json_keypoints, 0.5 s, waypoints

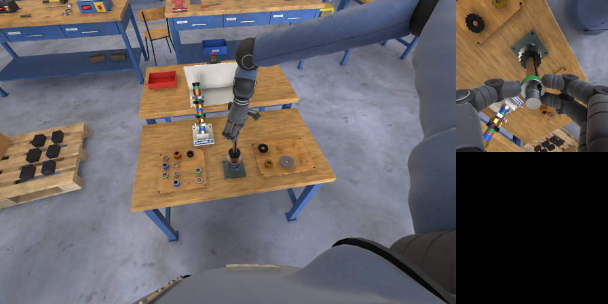R 710 -159 285, 3 9 -100, -75 66 4, 26, tips 0 -26 158, 15 22 160, -15 23 160. Base. Head -11 52. Camera 132 -19 929, 60 -11 -79, -18 -98 0
{"arm": {"points": [706.5, -170.4, 404.4, 727.7, -174.7, 284.1, 692.7, -144.3, 285.8], "thumb": [0.0, -26.0, 158.4], "index": [15.2, 22.5, 159.7], "middle": [-15.2, 23.4, 159.8]}, "base": [0.0, 0.0, 0.000], "head": [-0.185, 0.913]}

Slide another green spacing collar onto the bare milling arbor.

{"arm": {"points": [690.3, -208.0, 355.7, 722.3, -168.1, 246.0, 698.1, -148.4, 250.7], "thumb": [0.0, -22.5, 156.7], "index": [15.2, 20.2, 158.4], "middle": [-15.2, 20.7, 158.3]}, "base": [0.1, 0.1, 0.001]}
